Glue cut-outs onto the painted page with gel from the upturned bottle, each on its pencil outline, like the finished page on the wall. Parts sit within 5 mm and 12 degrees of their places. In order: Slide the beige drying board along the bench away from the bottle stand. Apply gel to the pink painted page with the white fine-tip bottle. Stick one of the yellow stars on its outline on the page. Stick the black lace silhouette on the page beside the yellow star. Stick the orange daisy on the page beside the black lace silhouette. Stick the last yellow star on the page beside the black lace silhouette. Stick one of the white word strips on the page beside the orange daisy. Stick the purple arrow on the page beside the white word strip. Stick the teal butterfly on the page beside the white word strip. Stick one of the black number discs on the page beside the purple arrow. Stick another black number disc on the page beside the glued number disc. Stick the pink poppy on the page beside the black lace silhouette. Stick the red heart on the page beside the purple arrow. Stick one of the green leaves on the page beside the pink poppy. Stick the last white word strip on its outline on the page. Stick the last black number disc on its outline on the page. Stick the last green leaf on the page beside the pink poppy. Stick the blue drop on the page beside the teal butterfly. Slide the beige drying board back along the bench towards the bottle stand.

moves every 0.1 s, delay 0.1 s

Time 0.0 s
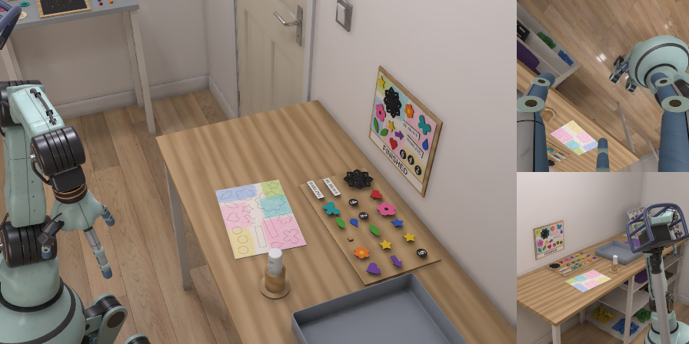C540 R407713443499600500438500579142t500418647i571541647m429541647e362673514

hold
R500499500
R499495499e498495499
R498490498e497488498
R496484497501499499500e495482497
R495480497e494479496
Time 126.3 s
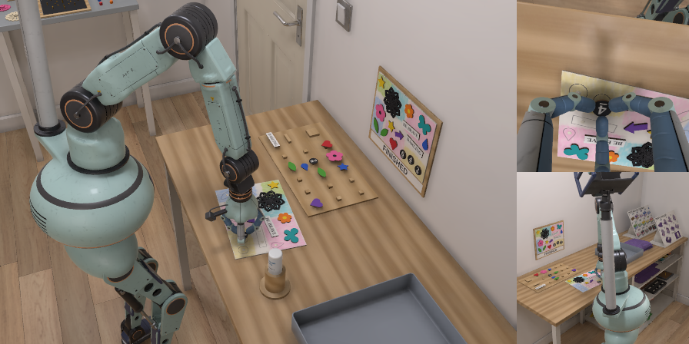C540 R482784517500600500504500600022t500480632i516508633m484508633e457640534

R501504500500501500500t500501500
R501508500
R500509500
R500507500i499500499
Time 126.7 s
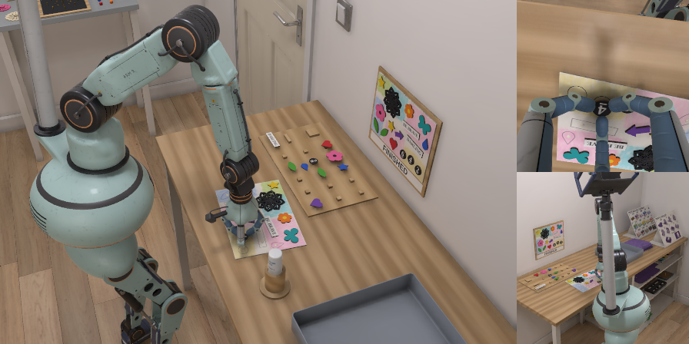C540 R482787517500600500505500600022t500480633i516508633m484508633e459642533

R500503500500501500500t500500499m501500500
Rt500499500i501501500m499501500
R500500500t500497500i503502500m497502500
hold
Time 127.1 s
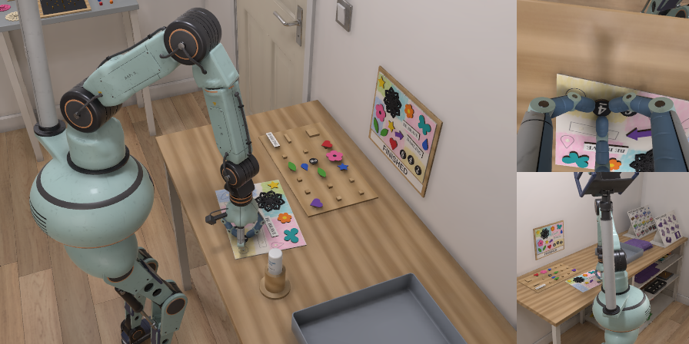C540 R483788517500600500506500600024t500479632i517509632m483509633e459643533

Rt500499500i503502500m497502500
hold
hold
Ri500501500m500501500
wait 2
R500494500
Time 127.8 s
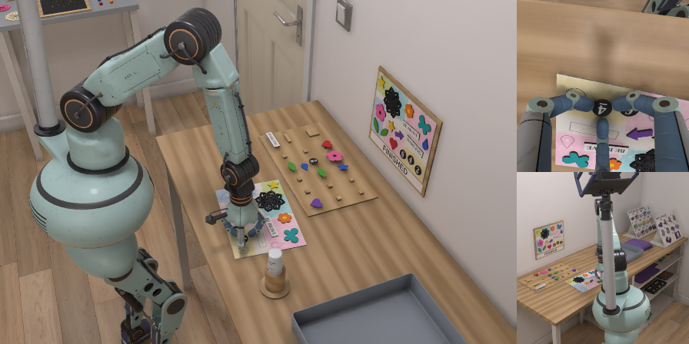C540 R483788517500600500506500600029t500478632i520511633m480511633e459643533

R500488502t500494500i505503500m495503500
R503484514t500488503i511506504m489506504
R508483528500499500500
R513485541t500493503m493504503
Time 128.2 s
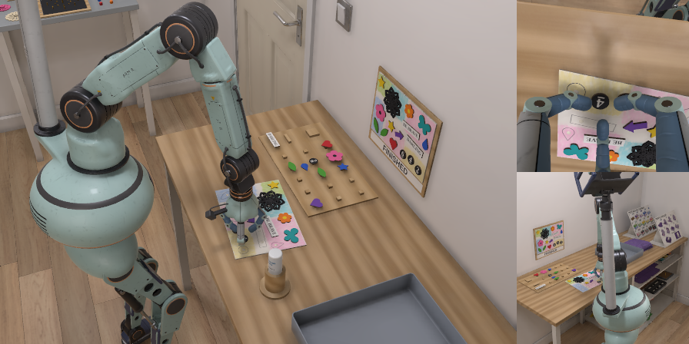C540 R484782521500600500506500600044t500470634i526515634m474515635e456638539

R516489548
R520492550501499500500
R523493550501498500500
R525495548
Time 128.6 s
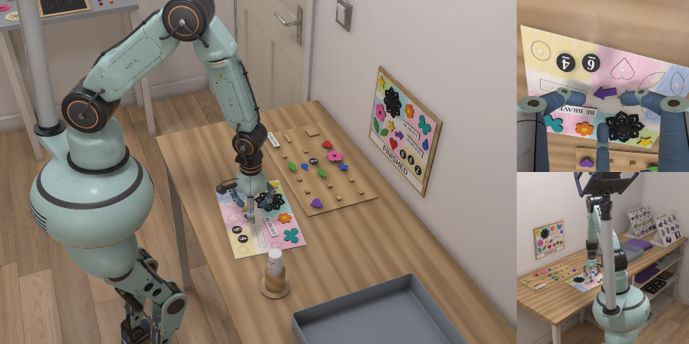C540 R492778542500600500504500600053t500466636i530517636m470517637e457636553

R527496547500498500500
R529496547
R531496545501499500500
R533497544501498500500
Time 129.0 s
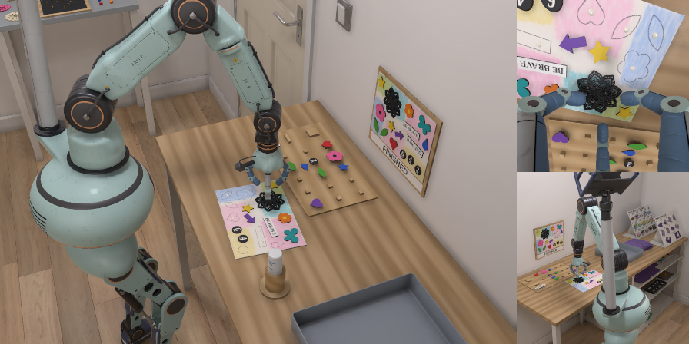C540 R504776562500600499502501600054t500466636i530517636m470517637e459640564

R535498542
R536499541501498500500
R537499539
R539499537501499499500
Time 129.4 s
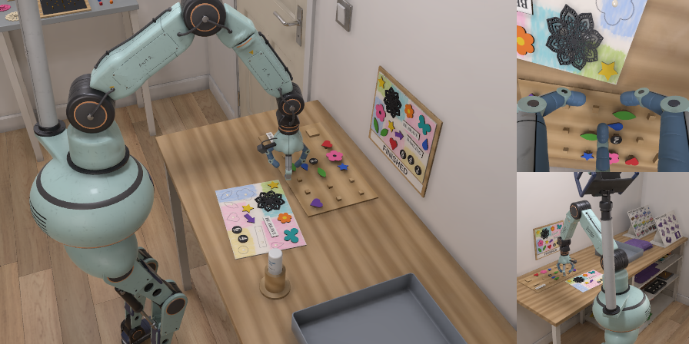C540 R519775580499600499499501600054t500466636i530517636m470517637e464648573

R541500535501498499500
R543501534
R544502532
R544505528500499499500
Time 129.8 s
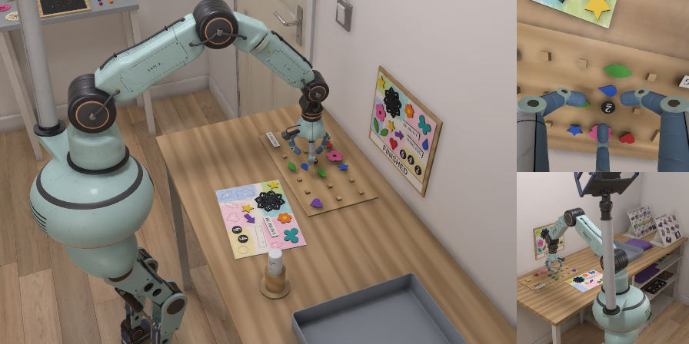C540 R538775594499600500498500600054t500466636i530517636m470517637e471664579

R541508524
R532511517501499499500
R521512510
R511508504
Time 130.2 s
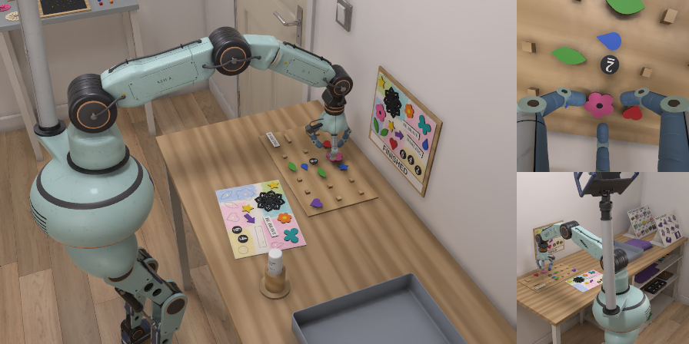C540 R553779603499600500496500600054t500466636i530517636m470517637e477685582

R504503501
hold
hold
R501505500
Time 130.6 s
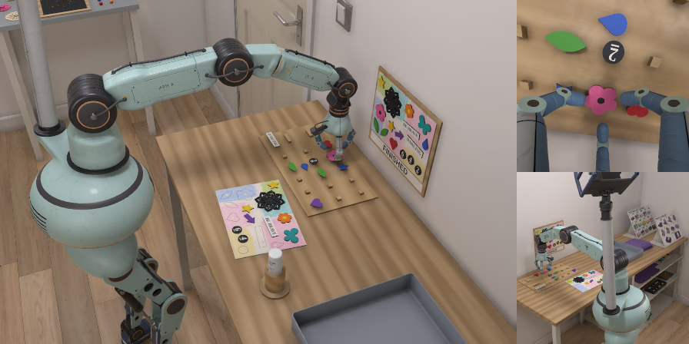C540 R555780604500600500496500600054t500466636i530517636m470517637e477687582

R501511500500501500500
R500512500
R500509500
R500506500
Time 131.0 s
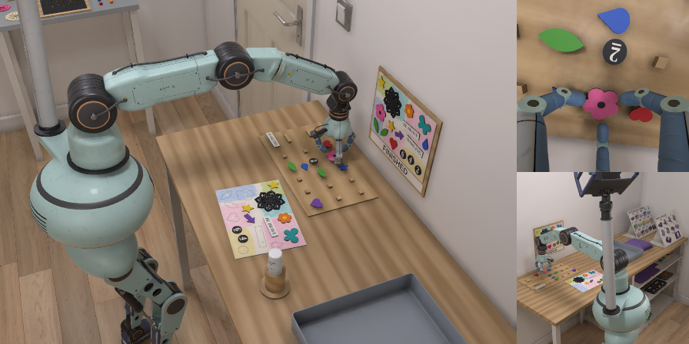C540 R555784604500600500497500600054t500466636i530517636m470517637e477690582

R500503500
hold
hold
Rt500503499i495497496m505497496
Rt500506496i490495496m510495496
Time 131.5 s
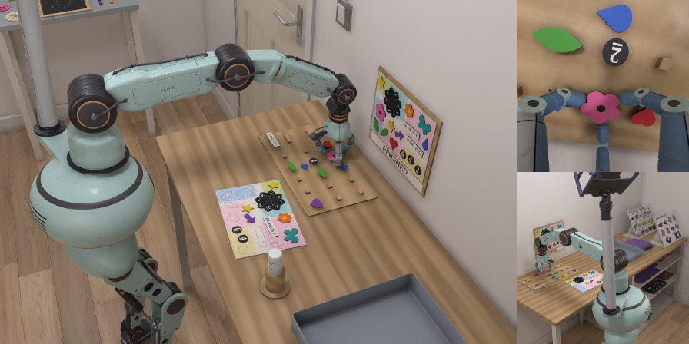C540 R555785604500600500497500600053t500466636i530517636m470517637e478691582

Rt500505497
Rt500499499i502501500m498501500
Rt500501500i500499499m500499499
Rt500502500i499498499m501499499
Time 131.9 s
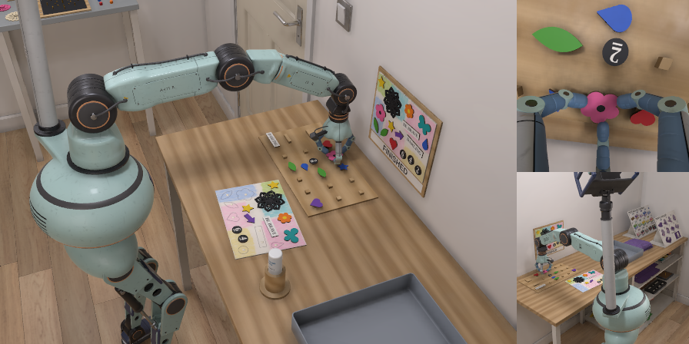C540 R555785604500600500497500600046t500468634i526515634m474515634e478691582

Rt500504499i496497497m504497497
Rt500505497
Ri496497497
hold
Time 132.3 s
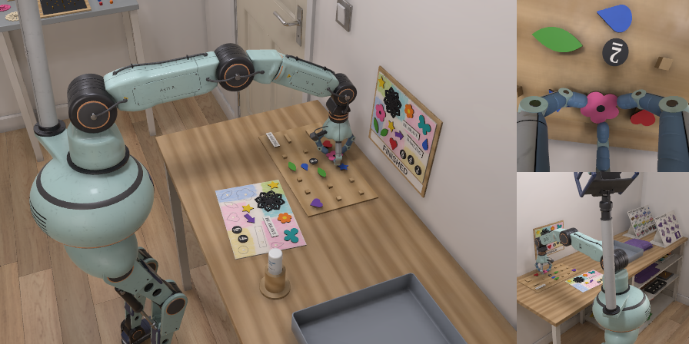C540 R555785604500600500497500600045t500468634i526515633m474515633e478691582

hold
R500494500
R499486499
R489481493
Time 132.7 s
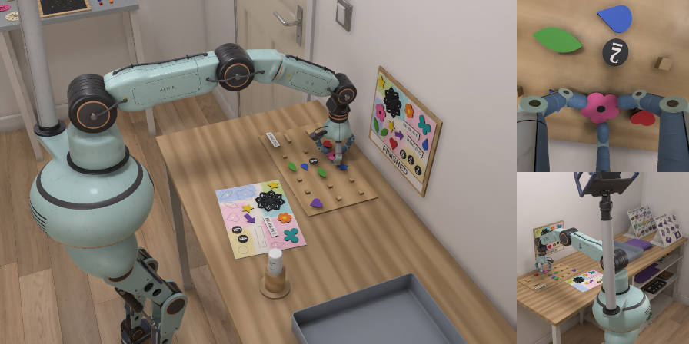C540 R555783604500600500497500600045t500469633i526515633m474515633e477688582

R476480486500501500500
R464484478
R455491473500502500500
R452496472
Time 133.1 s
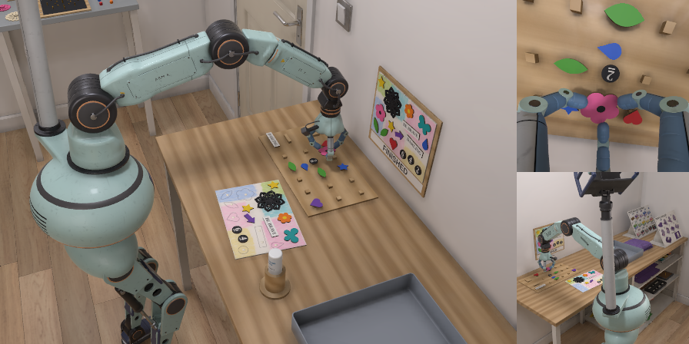C540 R546777598501600500498500600045t500469633i526515633m474515633e473670580

R451498472499502501500
R451500471499503502500
R451501471499503501500
R451502472500502501500
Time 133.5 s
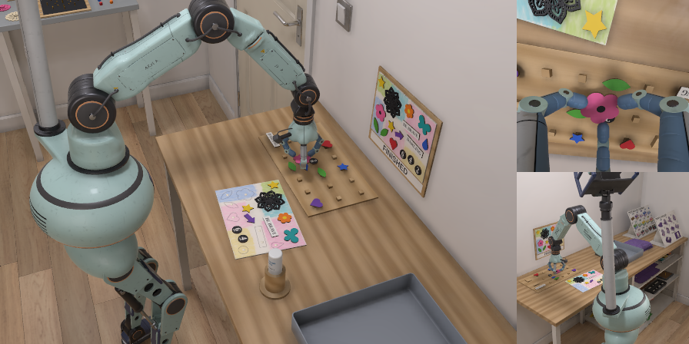C540 R522776585501600500502500600045t500469633i526515633m474515633e463647574

R451503472500502501500
R451504471499503501500
R452506472
R454508473500502501500t500503499m503496497
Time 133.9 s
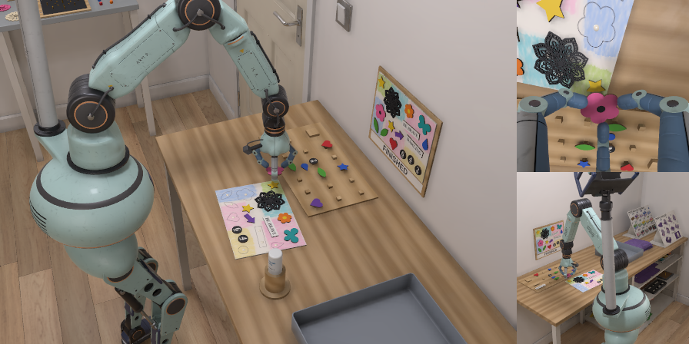C540 R501777573501600500505500600045t500469633i526515633m474515633e457638569

R459510476
R469513481
R480515488499500501500
R491511495
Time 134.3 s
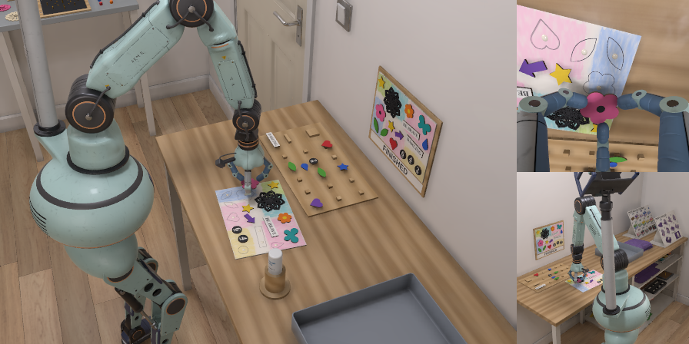C540 R485782564501600501507499600045t500469633i526515633m474515632e457638565

R497504499
hold
hold
R500504499
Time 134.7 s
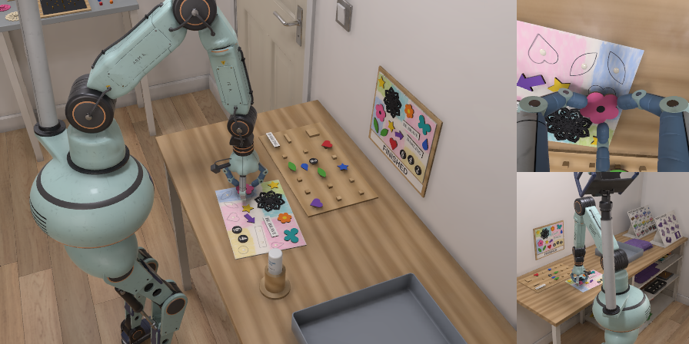C540 R483784564500600500507500600045t500469633i526515633m474515632e458638565

R501508499
R500509499
R500506500t500503499i498497498m502497499
R500503500t500501500i499499500m501499500
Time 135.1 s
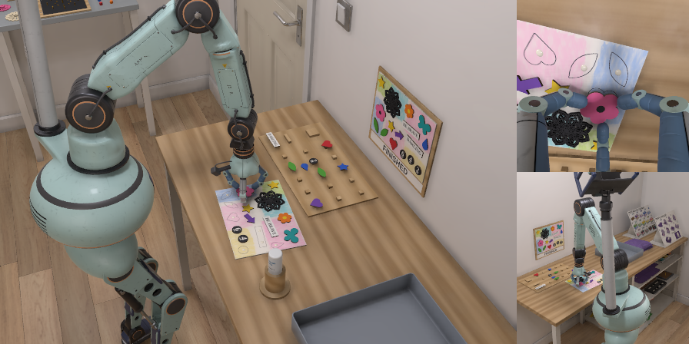C540 R483787563500600500507500600045t500469633i526515633m474515632e460641565

Rt500499501i501501500m499501500
Rt500498503i502501501m498501501
hold
Rt500499501i503501502m498501502
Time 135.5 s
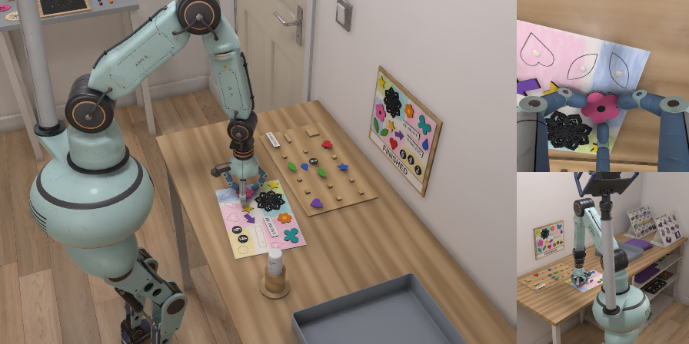C540 R483787563500600500507500600048t500467635i527516633m473516633e460641565

Rt500500499m498501502
Rt500500499
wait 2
R500494500
R502488502t500505498i496498498m504498498
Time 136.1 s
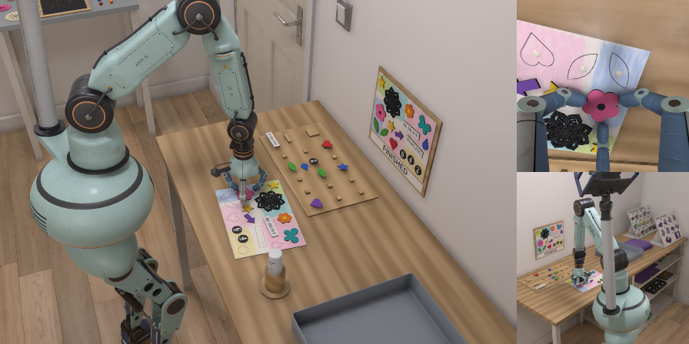C540 R483786563500600500507500600051t500467635i529517635m471517635e459640565

R509483508
R519481517i496498498
R529484526500501500500i497498499m503498499
R536489531500502500500i496497500m504497500
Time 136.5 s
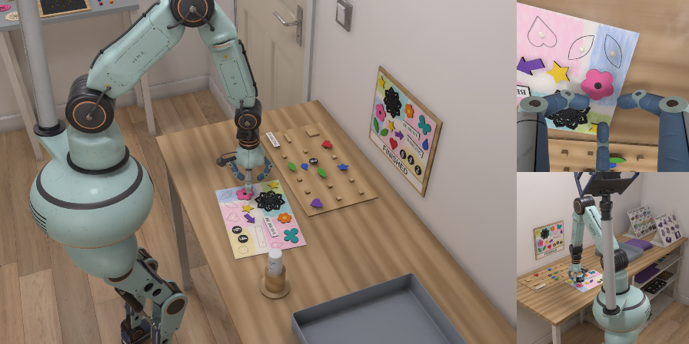C540 R491779570500600500507500600042t500471633i525515633m475515633e456637568

R539493533501502500500
R540495534501502500500i496498499m504498499
R539496534500502500500t500503499i495497498m506497498
R539496534500502500500t500502499i498499499m502499499
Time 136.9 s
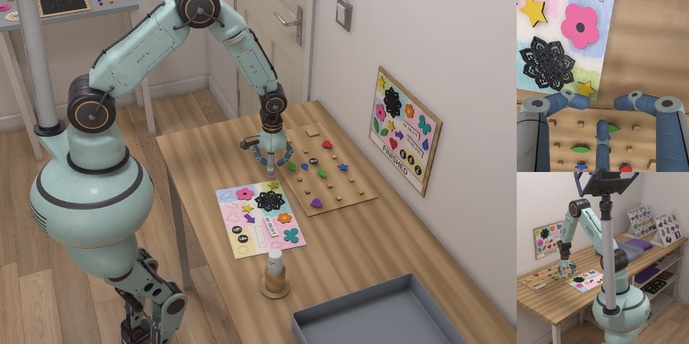C540 R508776584500600499511501599035t500472633i521512632m479512632e460643575

R539498534501502499500t500504498i497498498m503498498
R539499534501502499500t500502501i502501501m497502501
R539499533501502500500t500501501
R539499534500502500500
